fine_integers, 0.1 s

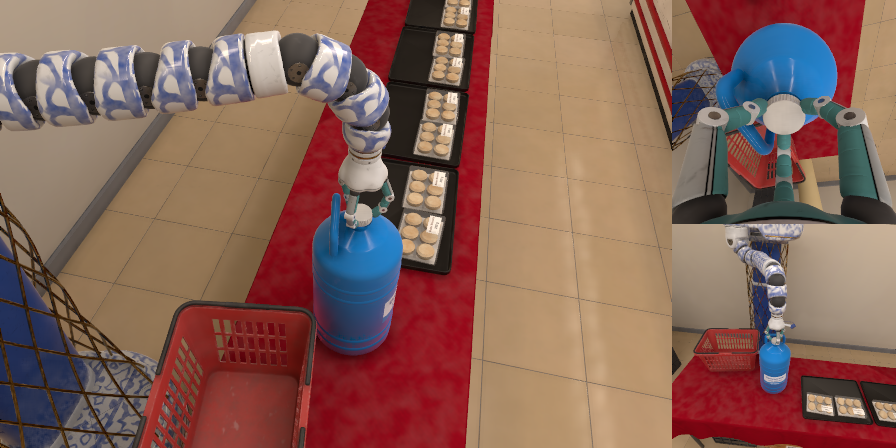R 806 213 417, 0 0 -100, 75 -66 0, 42, tips 0 -29 146, 25 14 146, -25 14 146. Camera 910 -528 1194, -14 66 -74, 97 22 2
80650,21320,41664,28625,12891,-48,4171,0,-2893,14635,2519,1417,14643,-2492,1430,14603

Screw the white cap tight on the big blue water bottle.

80641,21397,41877,29598,10476,-66,2670,0,-463,13573,-328,-203,13031,399,-277,13001
